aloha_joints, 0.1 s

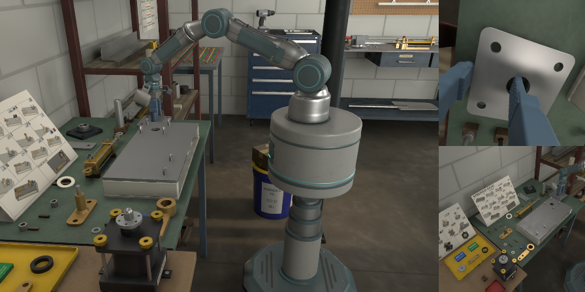R joints 18 61 65 4 56 -22, 699 -197 853, -1 7 -100, -3 100 7, 57. Torso joints 207. Base. Camera 224 1362 1441, 10 -91 -41, -99 -11 0
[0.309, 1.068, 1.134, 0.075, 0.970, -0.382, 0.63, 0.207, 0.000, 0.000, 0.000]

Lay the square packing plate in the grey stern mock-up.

[0.301, 1.010, 1.169, 0.070, 1.001, -0.475, 0.53, 0.207, 0.000, 0.000, 0.000]
